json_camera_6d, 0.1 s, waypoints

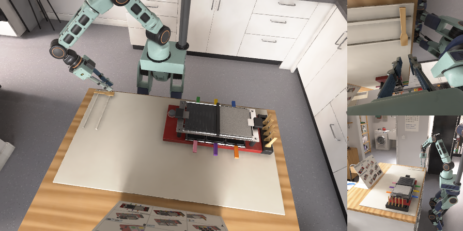R -345 -160 1064, 53 45 71, -7 -82 57, 24. Base. Camera 892, 4 -57 -82
{"arm": {"position": [-0.345, -0.160, 1.064], "rotation": [-0.843, 0.351, 0.408, -0.066, -0.820, 0.569], "gripper": 0.024}, "base": [0.000, 0.000, 0.000]}

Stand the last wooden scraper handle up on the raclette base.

{"arm": {"position": [-0.447, -0.163, 1.097], "rotation": [-0.739, 0.320, 0.593, 0.110, -0.811, 0.574], "gripper": 0.024}, "base": [0.000, 0.000, 0.000]}
